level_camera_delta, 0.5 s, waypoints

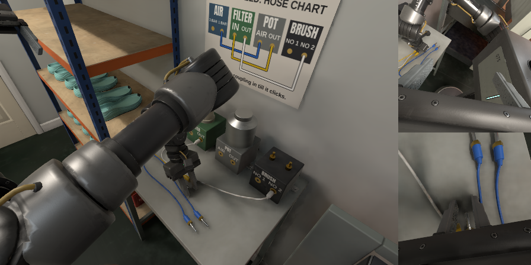R -19 616 417, 28 90 -33, -76 0 -65, 26. L -409 169 457, 65 50 -57, -53 -24 -81, 110. Camera 631, 1 66 75, 100 -2 0

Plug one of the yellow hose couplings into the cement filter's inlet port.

R502500508 L500500500
